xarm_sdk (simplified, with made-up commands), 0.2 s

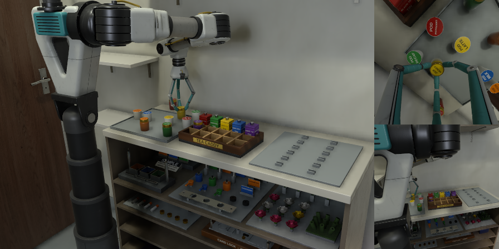R 575 -33 68, 0 0 -100, -26 97 0, 34, tips 0 -22 199, 21 12 199, -20 12 199. Base. Camera -754 -974 604, 77 53 -36, 55 -83 -4
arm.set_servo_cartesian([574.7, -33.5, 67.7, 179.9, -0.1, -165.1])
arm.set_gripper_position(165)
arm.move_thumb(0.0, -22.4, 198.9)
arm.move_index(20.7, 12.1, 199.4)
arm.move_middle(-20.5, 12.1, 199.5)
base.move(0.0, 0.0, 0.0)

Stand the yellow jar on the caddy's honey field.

arm.set_servo_cartesian([566.9, -48.4, 98.5, 179.8, -0.1, -165.1])
arm.set_gripper_position(94)
arm.move_thumb(0.0, -9.4, 194.9)
arm.move_index(2.7, 2.1, 192.4)
arm.move_middle(-1.5, 1.1, 192.5)
base.move(0.0, 0.1, 0.0)
